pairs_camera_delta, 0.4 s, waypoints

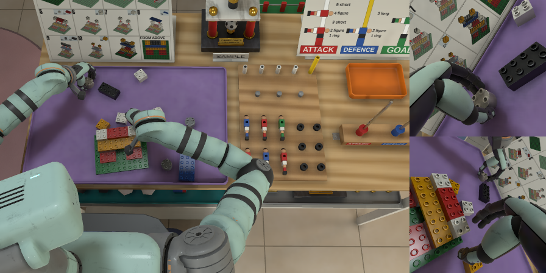R -195 -24 1142, 2 38 92, -58 -75 32, 45, tips 13 11 104, 20 68 105, 5 69 105. L -379 -178 1262, 0 35 94, -33 89 -33, 31, tips 13 -17 104, 20 -61 105, 5 -61 105. Base. Camera 1949, 0 -35 -94

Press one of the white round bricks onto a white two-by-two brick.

R: position x=+12 y=-18 z=+10 rotation rx=+0.6 ry=-6.8 rz=-16.1 grip=-1 thumb thumb_x=+1 thumb_y=+0 thumb_z=+0 index index_x=+0 index_y=+0 index_z=+0 middle middle_x=+0 middle_y=-2 middle_z=+0 | L: position x=+0 y=+0 z=+0 grip=-3 thumb thumb_x=+0 thumb_y=+0 thumb_z=+0 index index_x=+0 index_y=+4 index_z=+0 middle middle_x=+0 middle_y=+1 middle_z=+0 | base forward=+0 left=+0 turn_left=+0.0
